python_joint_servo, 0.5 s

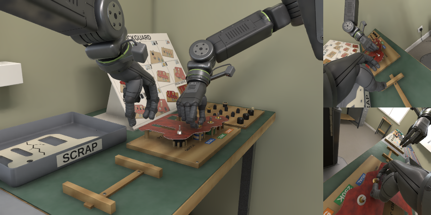R joints 81 24 -113 81 130 -53 -75, 439 -27 29, -15 -5 -99, -38 92 2, 7, tips 14 25 90, 15 53 91, 6 36 61, -8 33 54, -18 33 49. L joints 82 73 -104 129 83 -38 -14, 384 178 108, 0 0 -100, -38 92 0, 40, tips 13 -13 104, 20 -66 105, 6 -65 105, -8 -34 56, -18 -33 50. Torso joints 797. Base. Camera -68 461 273, 78 -57 -26, -59 -81 1
right.servo_j([1.415, 0.420, -1.977, 1.412, 2.277, -0.922, -1.314])
right.gripper.move(0.007)
right.move_thumb(0.014, 0.025, 0.090)
right.move_index(0.015, 0.053, 0.091)
right.move_middle(0.006, 0.036, 0.061)
right.move_ring(-0.008, 0.033, 0.054)
right.move_little(-0.018, 0.033, 0.049)
left.servo_j([1.425, 1.267, -1.817, 2.244, 1.443, -0.668, -0.248])
left.gripper.move(0.040)
left.move_thumb(0.013, -0.013, 0.104)
left.move_index(0.020, -0.066, 0.105)
left.move_middle(0.006, -0.065, 0.105)
left.move_ring(-0.008, -0.034, 0.056)
left.move_little(-0.018, -0.033, 0.050)
torso.move(0.797)
base.move(0.000, 0.000, 0.000)

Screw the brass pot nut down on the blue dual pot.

right.servo_j([1.387, 0.261, -1.943, 1.197, 2.274, -1.273, -1.680])
right.gripper.move(0.005)
right.move_thumb(0.015, 0.027, 0.090)
right.move_index(0.015, 0.052, 0.091)
right.move_middle(0.006, 0.036, 0.062)
right.move_ring(-0.008, 0.033, 0.055)
left.servo_j([1.426, 1.266, -1.816, 2.247, 1.439, -0.670, -0.242])
left.gripper.move(0.039)
left.move_index(0.020, -0.065, 0.105)
left.move_middle(0.005, -0.066, 0.105)
left.move_ring(-0.009, -0.034, 0.056)
left.move_little(-0.017, -0.033, 0.050)
